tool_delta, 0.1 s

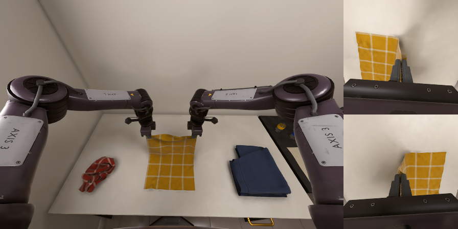R 129 606 411, 0 100 0, 0 0 -100, 2. L -131 606 410, 0 100 0, 0 0 100, 2. Base. Head 0 46. Camera 1636, 0 72 69, 100 0 0

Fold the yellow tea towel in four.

R499489517500500500501 L500511517500500500501 B500500500 E500501
